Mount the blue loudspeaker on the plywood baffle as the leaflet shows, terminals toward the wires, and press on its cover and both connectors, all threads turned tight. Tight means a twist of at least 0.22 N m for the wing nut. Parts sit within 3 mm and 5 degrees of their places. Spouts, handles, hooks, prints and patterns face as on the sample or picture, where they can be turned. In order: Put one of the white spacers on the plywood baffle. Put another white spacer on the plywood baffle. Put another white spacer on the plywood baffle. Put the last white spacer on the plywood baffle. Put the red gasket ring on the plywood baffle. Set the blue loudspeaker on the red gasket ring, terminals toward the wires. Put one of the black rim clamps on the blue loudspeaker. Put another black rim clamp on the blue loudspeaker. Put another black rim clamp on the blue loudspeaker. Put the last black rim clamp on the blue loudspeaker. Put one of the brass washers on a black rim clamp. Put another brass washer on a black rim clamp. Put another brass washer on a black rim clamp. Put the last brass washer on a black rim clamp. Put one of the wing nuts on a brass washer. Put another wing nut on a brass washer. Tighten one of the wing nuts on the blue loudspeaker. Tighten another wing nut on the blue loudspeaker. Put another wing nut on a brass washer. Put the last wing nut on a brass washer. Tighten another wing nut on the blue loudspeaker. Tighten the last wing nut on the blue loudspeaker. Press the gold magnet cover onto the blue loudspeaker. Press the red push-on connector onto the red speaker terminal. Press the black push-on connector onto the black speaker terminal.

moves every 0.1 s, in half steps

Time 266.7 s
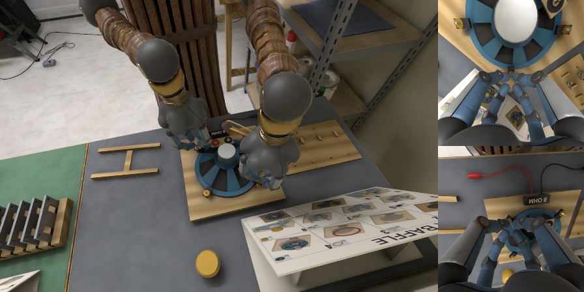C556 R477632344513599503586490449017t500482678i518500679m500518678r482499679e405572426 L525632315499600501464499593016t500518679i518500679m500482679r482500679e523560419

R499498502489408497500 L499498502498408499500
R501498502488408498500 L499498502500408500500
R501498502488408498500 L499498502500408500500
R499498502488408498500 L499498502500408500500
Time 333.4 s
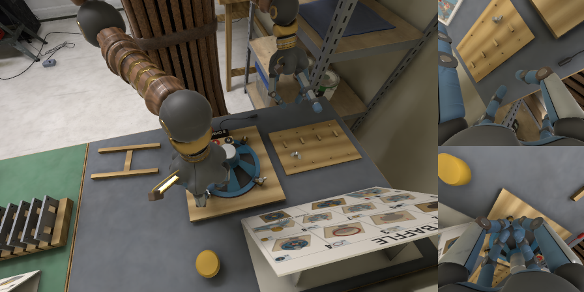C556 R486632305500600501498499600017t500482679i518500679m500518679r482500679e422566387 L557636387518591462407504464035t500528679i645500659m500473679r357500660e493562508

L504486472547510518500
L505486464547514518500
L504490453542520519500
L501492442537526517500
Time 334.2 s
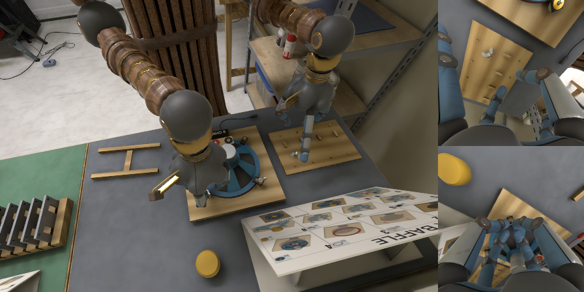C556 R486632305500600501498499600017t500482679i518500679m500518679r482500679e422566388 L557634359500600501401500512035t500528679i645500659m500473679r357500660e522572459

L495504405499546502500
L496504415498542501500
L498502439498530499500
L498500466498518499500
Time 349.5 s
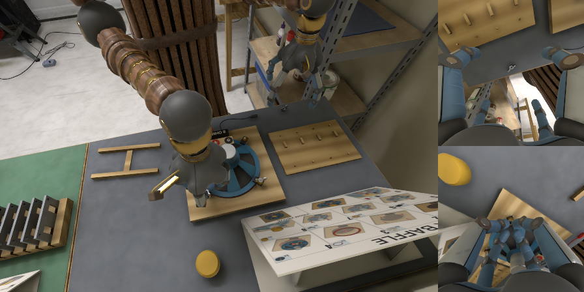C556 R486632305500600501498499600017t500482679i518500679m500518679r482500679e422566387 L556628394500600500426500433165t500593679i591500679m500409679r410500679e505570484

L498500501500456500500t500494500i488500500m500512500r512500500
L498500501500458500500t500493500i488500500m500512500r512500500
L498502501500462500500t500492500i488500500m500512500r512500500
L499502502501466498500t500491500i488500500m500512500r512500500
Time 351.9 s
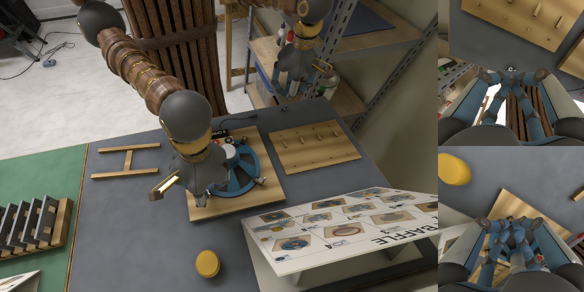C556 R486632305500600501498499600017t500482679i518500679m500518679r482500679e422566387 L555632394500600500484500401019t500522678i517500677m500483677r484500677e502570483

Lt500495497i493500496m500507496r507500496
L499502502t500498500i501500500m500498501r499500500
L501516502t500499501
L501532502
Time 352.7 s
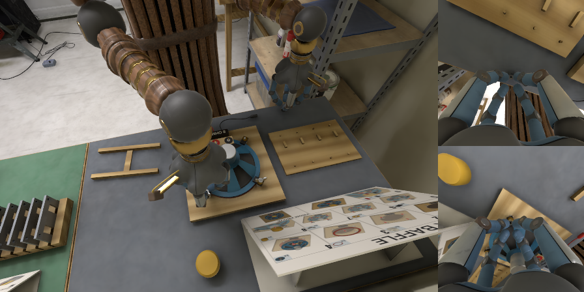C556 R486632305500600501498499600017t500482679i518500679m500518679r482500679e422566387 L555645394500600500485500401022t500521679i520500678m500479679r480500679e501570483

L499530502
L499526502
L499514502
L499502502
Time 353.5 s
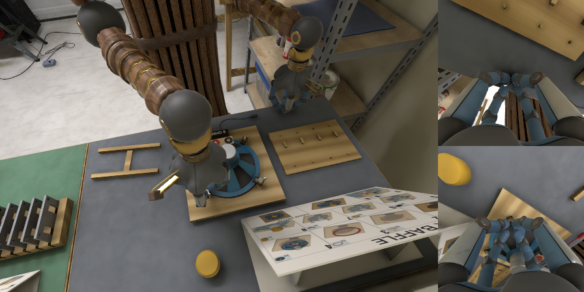C556 R486632305500600501498499600017t500482679i518500679m500518679r482500679e422566387 L556650395500600500485500401014t500515679i516500679m500482680r483500679e501570483

Li495500500m500506499r505500500
Lt500498498i498500498m500505497r503500498
Lt500496496i495500496m501509494r507501495
Lt500496497
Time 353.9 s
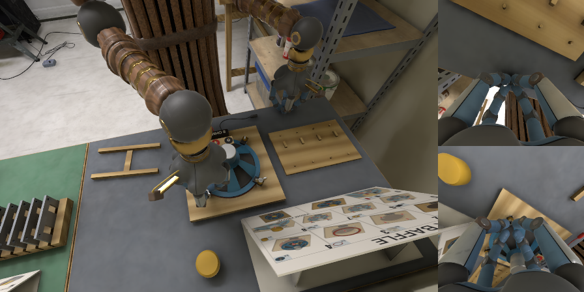C556 R486632305500600501498499600017t500482679i518500679m500518679r482500679e422566387 L556650394500600500485500401010t500514678i514500678m500484679r485500678e501570483

L498502499m500506497r505501497
hold
hold
L496484499
L492466493500502500500
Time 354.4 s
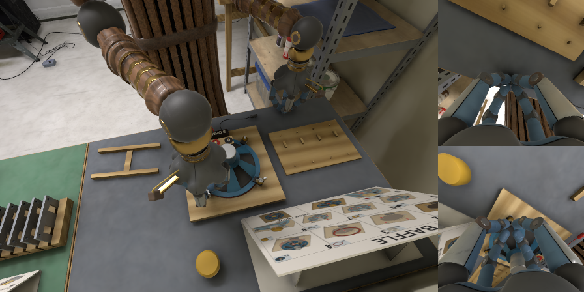C556 R486632305500600501498499600017t500482679i518500679m500518679r482500679e422566387 L555649394500600500485500401010t500514678i514500678m500484679r485500678e501570483

L477458480500510500500
L461460463500518500500
L443460445500526500500
L431462431500534500500
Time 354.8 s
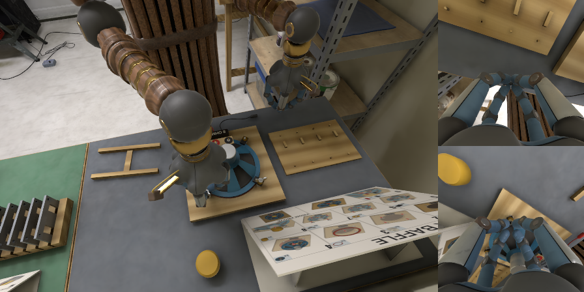C556 R486632305500600501498499600017t500482679i518500679m500518679r482500679e422566387 L547640386500600500472500404010t500514678i514500678m500484679r485500678e504571481

L423464424500536500500
L421466424499536502500i497499498r505502497
L421472424499536502500
L423476424499536502500
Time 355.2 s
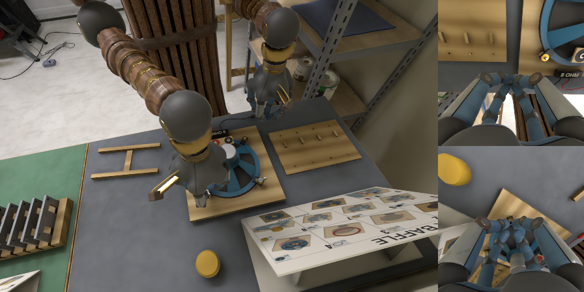C556 R486632305500600501498499600017t500482679i518500679m500518679r482500679e422566387 L530633368501600500446500416010t500514678i514500677m500484679r485500678e511572471

L430480433499534502500
L442486443499528502500
L460492461499518502500
L477498478499510502500
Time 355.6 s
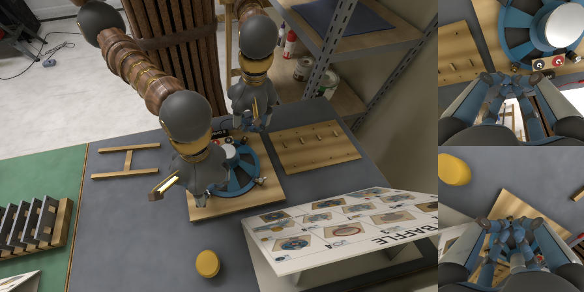C556 R485632305500600501498499600017t500482679i518500679m500518679r482500679e422566388 L517630356501600501430501429010t500514678i514500677m500484679r485500678e518572459

L488500490498506501500
L493500496
L496498499499502502500
hold
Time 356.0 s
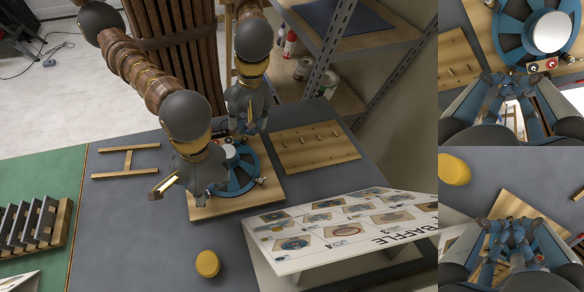C556 R485632305500600501498499600017t500482679i518500679m500518679r482500679e422566388 L515630354500600500427500431010t500514678i514500677m500484679r485500678e519572457

hold
hold
Li498500499r506502497
hold
hold
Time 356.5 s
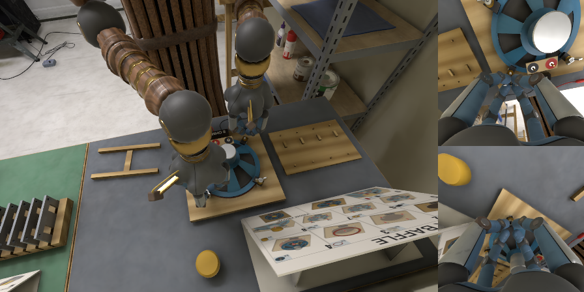C556 R485632305500600501498499600017t500482679i518500679m500518679r482500679e422566388 L515630354500600500427500431010t500514678i514501677m500484679r485500678e519572457

L499502502
L499506502
L499510502
L501510502
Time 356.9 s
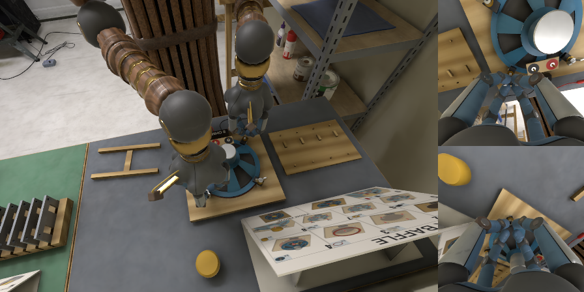C556 R485632305500600501498499600017t500482679i518500679m500518679r482500679e422566388 L515632354500600500427500431010t500514678i514501677m500484679r485500678e519572457

L501510502
L499510502
L499510502
L499510502
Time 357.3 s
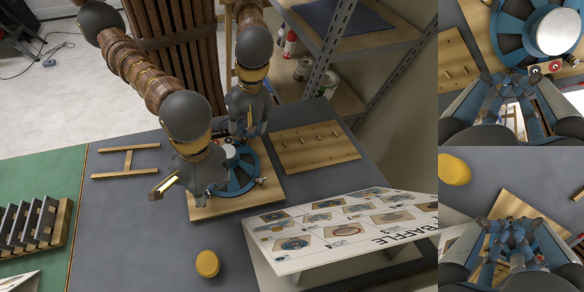C556 R485632305500600501498499600017t500482679i518500679m500518679r482500679e422566388 L515634354500600500427500431010t500514678i514501677m500484679r485500678e519572458

L499508502
L499508502
L499510502
L499510502
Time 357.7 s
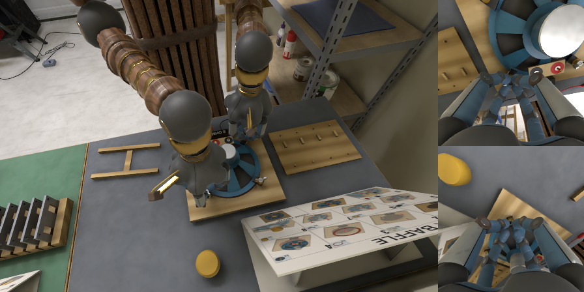C556 R485632305500600501498499600017t500482679i518500679m500518679r482500679e422566388 L515637353500600500427500431010t500514678i514501677m500484679r485500678e518572458

L499510502
L499510502t500495497m501506497
L499506502
L499502502
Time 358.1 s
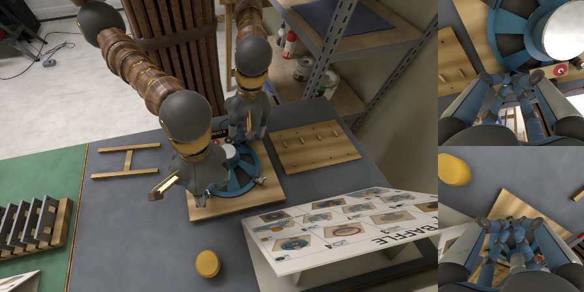C556 R485632305500600501498499600017t500482679i518500679m500518679r482500679e422566388 L515639353500600500427500431010t500513678i514501677m500484679r485500678e518572458

L499498502
hold
hold
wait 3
R501520502 L499500502500538500500t500492496i493499497m501511494r510503495
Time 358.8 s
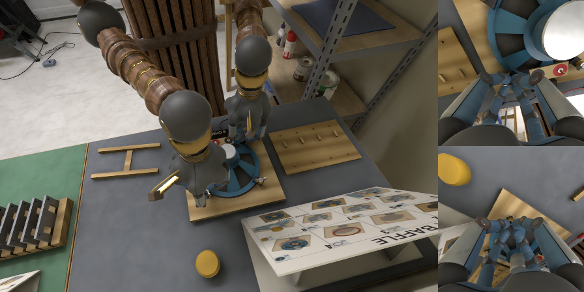C556 R486632305500600501498499600017t500482679i518500679m500518679r482500679e422566388 L515639353500600500424500434010t500513678i514500677m500484679r485500678e518572458

R503542503 L499500502500578500500t500481488i477499486m501527482r526502483
R503534503498528499500 L499498502500590500500t500470477i462500470m501542465r540501466
R501510502498564499500 L501498502500590500500t500465472i458500463m501547457r546501458
R499500502500582500500 L499500504500592500500i463498467m503544459
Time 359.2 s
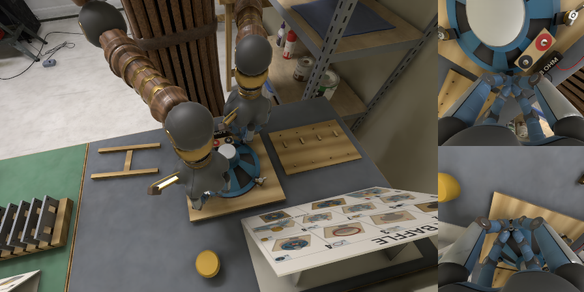C556 R486638305500600501530499595017t500482679i518499679m500518679r482501679e422566388 L515639353500600500400500498001t500511677i509502675m497490675r489499676e518572458

R499498502500588500500 L499502504500592500500t500468474i460498462m503542461r542501461
R499498502500590500500i500502500 L499502502499590502500
R499498502500588500500 L501502502501590502500
R499498502499588502500 L501502502499592502500
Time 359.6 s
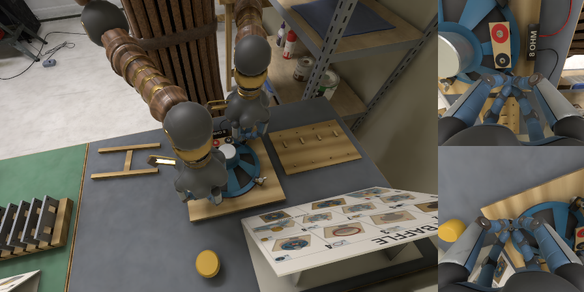C556 R486638305501600500584499554017t500482679i518499679m500518679r481501679e423566389 L515638353500600500423500563000t500507674i509502675m497491675r489499676e519572457

R499498502499588502500i500502500 L501502502499592502500
R499498502500588500500r501498500 L501502504500590500500t500473478
R499500502500588500500 L501502502500590500500
R499498502500588500500r501497499 L501502502502590501500
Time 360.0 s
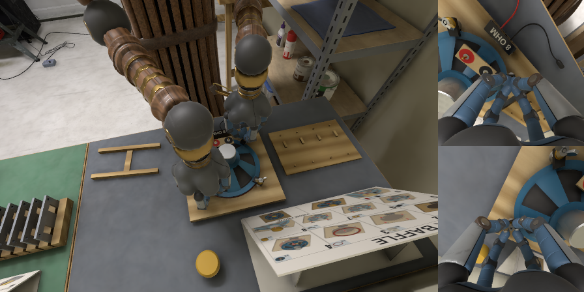C556 R486638305500600500599500489017t500482679i519500679m500518679r482501679e425567390 L515638353500600500482500598000t500507675i509502675m498491675r489499676e518572458

R499498502500588500500 L501502502500590500500
R501500502500588500500i499502499 L501502502500590500500
R499498502500588500500 L501502502500590500500
R499498502500588500500 L501502502500592500500
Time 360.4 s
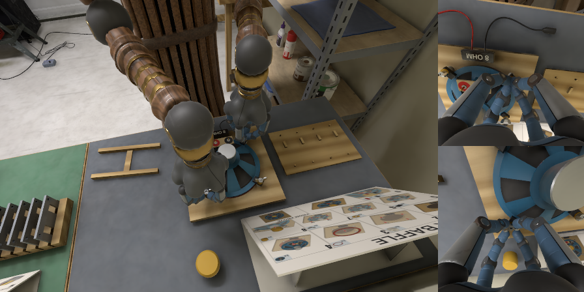C556 R486638305500600500570500429017t500482679i519500679m500518679r482500679e426567391 L515639354500600500550500586000t500507675i510501675m498491675r489499676e518572458

R499498502498588499500 L499502502500592500500
R499498502498588499500 L500502500500590500500
R499498502500588500500 L500502500500590500500
R499498502500588500500 L500502500498590499500
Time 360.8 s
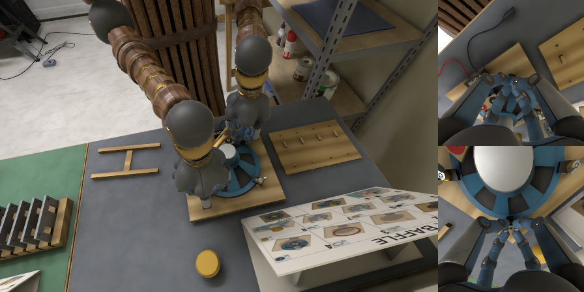C556 R486638305500600499509499400017t500482679i519500679m500518679r481500679e427567392 L515639354500600500594500533000t500507675i510501676m498491676r489499676e519572458

R499498502500588500500 L500502500498590499500
R499498502500588500500r501498500 L500502500500592500500
R499498502500588500500 L500502500501592498500
R499498502500588500500 L500502500501590498500
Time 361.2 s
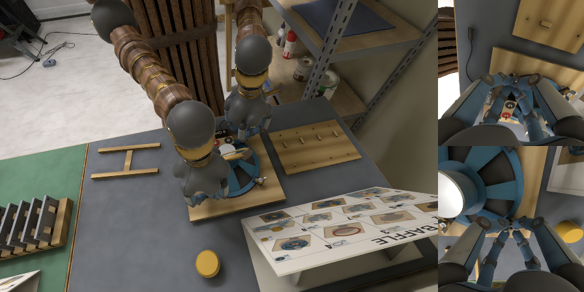C556 R486638306500600500444500417017t500482679i519500679m500518679r481500679e428567393 L515639354500600500593500464000t500507675i510501676m498491676r489499676e518572458

R499498502500590500500 L498500499500558500500t500477483i463499469m502536469r537501469
R500498500500592500500i498502500 L498500499500512500500t500492494i482499487m502517487r518501487
R499498502498592499500 L500486500498488506500t500507503i502499501m502497501r498501501
R499498502498594499500 L504462501494482519500t500511504i507499503m502491503r492501503
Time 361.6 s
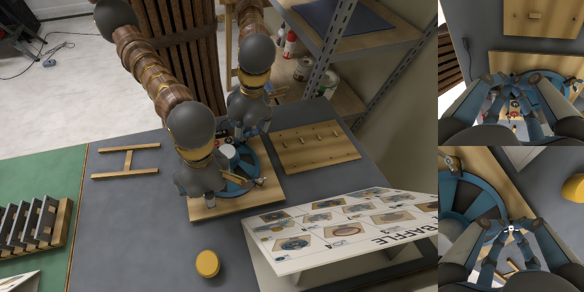C556 R486638305499600500403499474017t500482679i518501679m500518679r482499679e430567393 L515637354495600500589504454002t500511676i514501677m499489676r488499676e518572458

R499488502500572500500r501499499 L506454502496466522500t500510504r492501503
R499468502500520500500i499500499 L503474503502438513500
R499458502500472500500 L499494502508416507500t500502501r498501501
R498472501500436500500r501500500 L499500502511410503500
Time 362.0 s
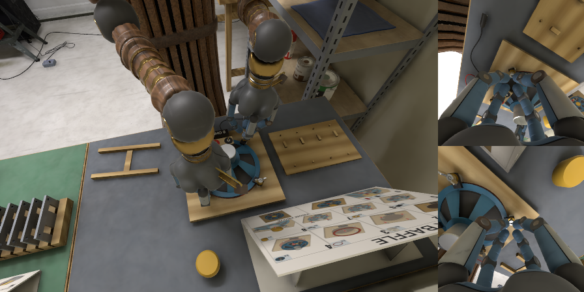C556 R486632305500600500402500479017t500482679i517501678m500518679r482499678e430566393 L515632354487599497599513503017t500519679i518500679m500482678r481500679e518572460

R498492501500414500500i501499500r500501500 L499500502512410502500
R499500502500408500500 L500498500511410503500
R501500502500408500500 L500498500511410503500
R499498502500408500500 L499498502511410503500
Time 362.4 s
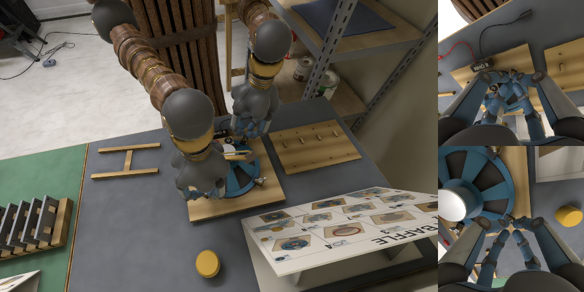C556 R486632305500600500440500420017t500482679i518500679m500518679r482500678e429567393 L516632354487599497573511567018t500519679i518500679m500482679r481500679e518572460

R499498502500408500500 L499500504511410503500
R498498501500408500500 L499500502511410503500
R499500502500408500500 L499498502511410503500
R499500502500408500500 L499498502511410503500
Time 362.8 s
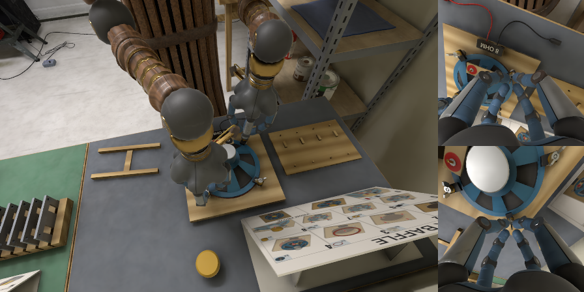C556 R486632305500600499507499400017t500482679i518500679m500518679r482500678e427567392 L516632354487599497512505599018t500519679i518500679m500482679r481500679e518572460

R499498502500408500500 L499498502511410503500
R499498502500408500500 L499498502512412502500
R499498502500408500500 L499498502512412502500
R498498501499408502500 L499500502510410503500
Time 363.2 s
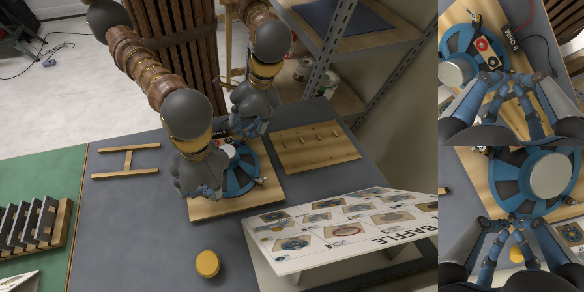C556 R486632305501600500571499430017t500482679i518500679m500518679r482500678e426567391 L516632354487599497446495584018t500519679i518500679m500482679r481500679e518572459

R499498502500408500500 L499500502510410503500
R501498502500408500500 L499498502511410503500
R499498502500408500500 L499498502511410503500
R499498502500408500500 L499500502511410503500
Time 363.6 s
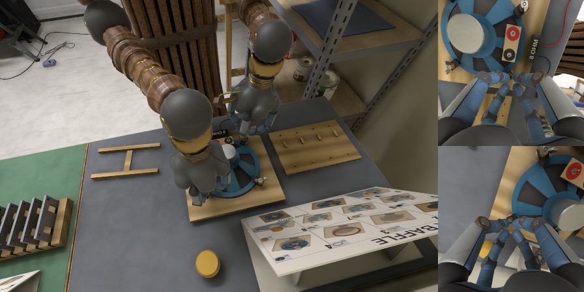C556 R486632305501600500600499494017t500482679i518500679m500518679r482500678e425567390 L516632354487599497405488528018t500519679i518500679m500482679r481500679e518572459

R499498502500408500500 L499500502511410503500
R499498502500408500500 L499498502510410503500
R499500502500408500500 L499498502510410501500
R499498502500406500500 L499498502512410502500
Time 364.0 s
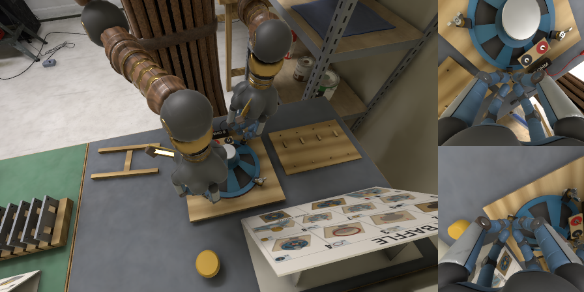C556 R486632305500600501579499561017t500482679i518500679m500518679r482500678e424566389 L516632354487599497410487459018t500519679i518500679m500482679r481500679e518572460

R499498502500408500500 L499498502511410503500
R499498502500408500500 L499500502510410503500
R499498502498408499500 L499500502510418503500
R499498502498406499500 L499498502506450502500
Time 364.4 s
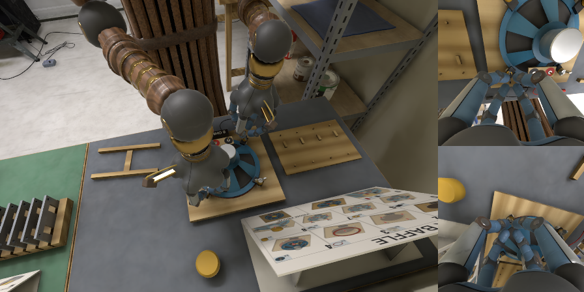C556 R486632305500600500519500598017t500482679i518500679m500518679r482500678e422566388 L516632354487599497452491413018t500519679i518500679m500482679r481500679e518572460

R499498502500408500500 L499498502502484501500
R499498502500442500500
R499500502500480500500
hold
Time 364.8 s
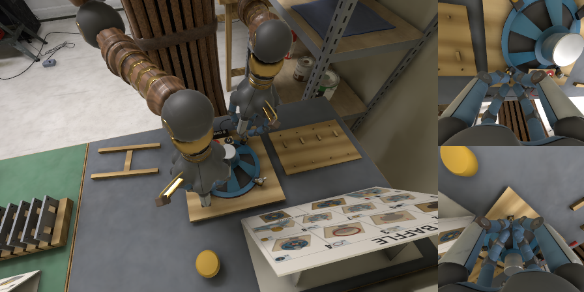C556 R486632305500600501483499599017t500482679i518500679m500518679r482500678e421566387 L515632354487599497454491411018t500519679i518500679m500482679r481500679e518572460

R499498502
hold
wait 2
R499524502 L499524502498510499500
R499546502500506500500 L500546500496526499500
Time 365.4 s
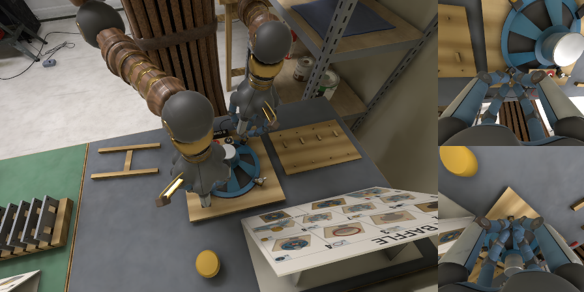C556 R486634305500600501483499599017t500482679i518500679m500518679r482500678e421566387 L515634354487599497451491413018t500519679i518500679m500482679r482500679e518572460

R499532502500540500500 L500532500492554498500
R499508502498578499500 L500508500489578497500
R499498504498594499500 L499500502489588497500
R499498504500596500500 L499498502489592497500r501498499
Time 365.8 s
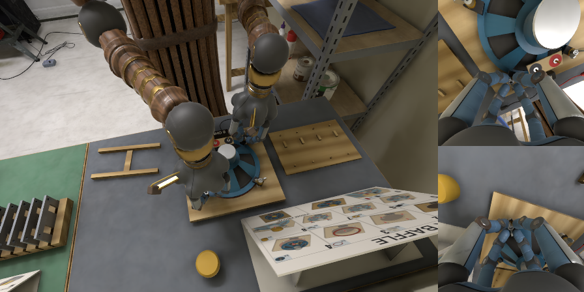C556 R486639305500600500533500595018t500481679i518500679m501518679r482500678e422566388 L516639353487599497414487451018t500519679i518499679m500482679r481502679e518572460

R499498502500594500500 L499498502488592498500i500502500
R499498502500594500500 L501498502488590498500
R499500502500596500500t500501499 L501498502489590497500
R499498502500596500500t500502499 L499498502489592497500r501497500
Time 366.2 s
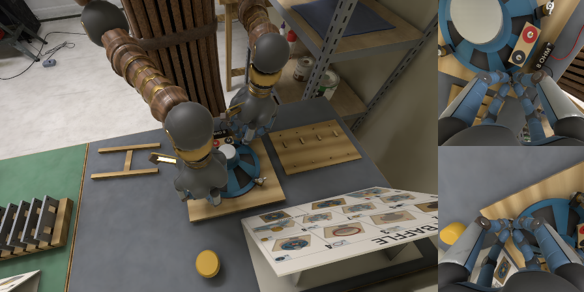C556 R486639305501600500588499548018t500481679i518500679m500519679r482500678e424567389 L516638353487599497403488520018t500519679i519500679m500482679r482501679e518572460

R499498504500594500500 L499500502489592497500
R499498504500594500500 L499500502489590497500i499502499r501497500
R499498502500596500500 L499498502489590497500
R501498502500596500500 L499498502489592497500r500497500
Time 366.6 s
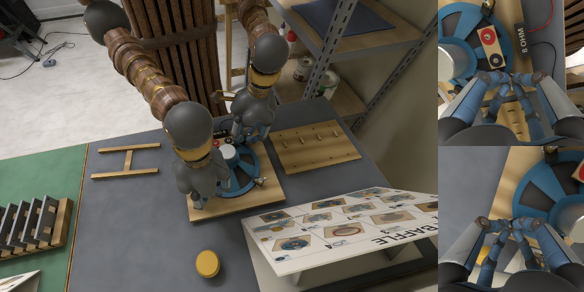C556 R486639305501600500597499476018t500482679i518500679m500519679r482500678e425567391 L515638353487599497439495579018t500519679i519500679m500482679r482500679e518572460

R499498502500594500500 L499498502488592498500
R499498502500594500500 L499498502488590498500
R499498502500596500500 L499500502489590497500
R501498502500596500500 L500500500489592497500
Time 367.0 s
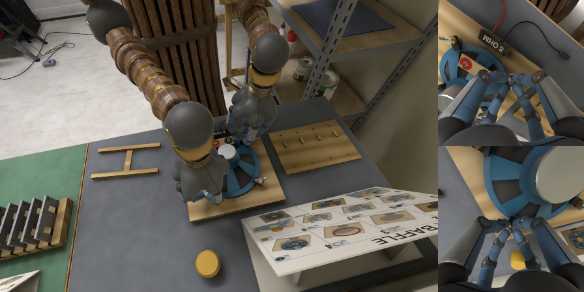C556 R486639305500600500556500417018t500482679i518500679m501519679r482500678e426567391 L515639353487599497505504600018t500519679i519500679m500482679r482500679e518572460

R499498502500594500500m499499499 L500498500489592497500
R499498502500594500500 L499498502489590497500i499501500
R499498502500596500500 L499498502489590497500
R499498502500596500500 L499498502489590497500r501498499
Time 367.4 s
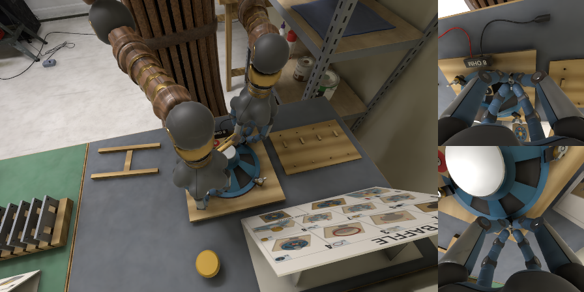C556 R486639305500600500485500401018t500482679i518500679m501519679r482500678e427567392 L515638353487599497569511572018t500519679i519500679m500482679r481499679e518572459

R499498502498594499500t500501499m498499499 L499500502489590497500
R499498502498594499500 L499500502489592497500r502499499
R499498502500596500500 L499498502489592497500
R499498502500596500500m498498500 L501498502489590497500
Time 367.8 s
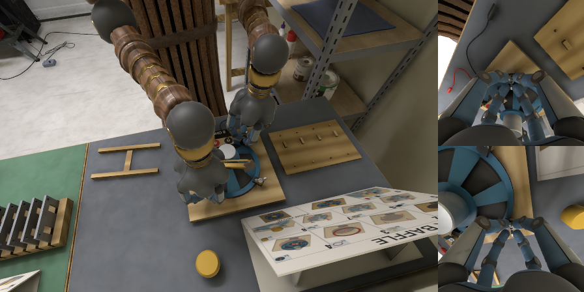C556 R486639305500600500423500437018t500482678i518500679m501519678r482500678e429567393 L515639353488599497599513508018t500519679i519500679m500482679r481499679e518572459

R499498502500594500500 L501498502488590498500i498501499
R499498502500594500500t500501500m497498500 L499498502488590498500
R499482502500560500500 L499484502492558498500r502500499
R499458502500506500500 L499460502498504499500
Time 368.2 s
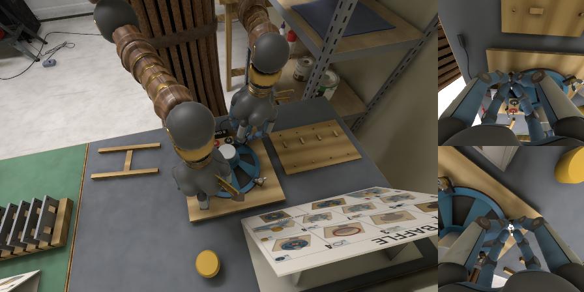C556 R486637305500600501400500494018t500482679i518500679m500519679r482500678e430567393 L516637353487599497586510450018t500519679i518499679m500482679r481499679e518572459

R501458502500458500500 L499460502504458501500
R499480504500424500500m500499499 L499480504510426503500r500501500
R498496501500410500500t500499500m502501500 L499496502511410503500i501499501r499501501
R500500500500408500500 L500500500512408502500
